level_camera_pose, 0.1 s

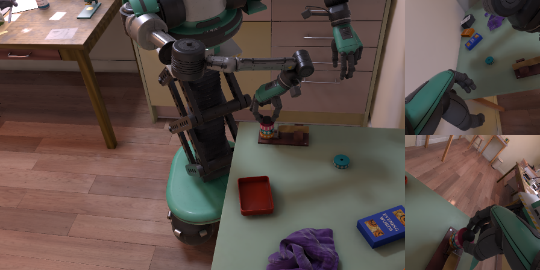R 111 909 1065, 1 100 0, -98 1 17, 24, tips 16 27 124, 24 66 125, 6 66 124, -10 43 56, -22 42 51. L 352 813 1157, 1 100 0, -19 0 98, 54, tips 15 -12 124, 24 -81 126, 6 -81 125, -10 -41 66, -21 -39 60. Base. Camera 993, -7 67 74, 99 10 0
R528727516501600500402501517024t500500500i500500500m500500500r500500500l500500500 L588703539501600500481500598054t500500500i500500500m500500500r500500500l500500500 B500500500

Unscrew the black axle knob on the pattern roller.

R528727516501600500407501537027t500498500i500502500m500502500 Lr501500500
